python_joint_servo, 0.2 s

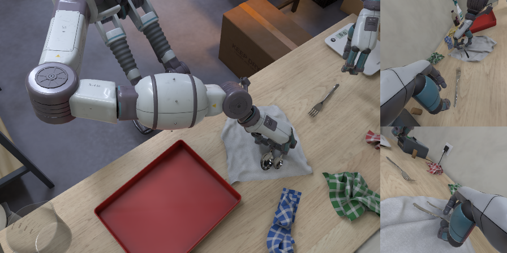R joints 136 36 -105 101 64 -44 49, 841 3 869, 12 8 -99, 85 51 14, 6, tips 24 39 134, 27 77 135, 9 54 93. L joints 124 66 -74 97 99 -68 -14, 780 352 977, 1 0 -100, -71 70 -1, 34, tips 21 -31 153, 29 -85 155, 6 -85 155. Torso joints 280. Base. Camera 1067 -472 1790, -41 29 -87, 58 81 0
right.servo_j([2.373, 0.630, -1.828, 1.767, 1.108, -0.773, 0.851])
right.gripper.move(0.006)
right.move_thumb(0.024, 0.039, 0.134)
right.move_index(0.027, 0.077, 0.135)
right.move_middle(0.009, 0.054, 0.093)
left.servo_j([2.164, 1.155, -1.284, 1.692, 1.733, -1.187, -0.253])
left.gripper.move(0.034)
left.move_thumb(0.021, -0.031, 0.153)
left.move_index(0.029, -0.085, 0.155)
left.move_middle(0.006, -0.085, 0.155)
torso.move(0.280)
base.move(0.000, 0.000, 0.000)

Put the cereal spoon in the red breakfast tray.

right.servo_j([2.365, 0.630, -1.829, 1.767, 1.097, -0.770, 0.856])
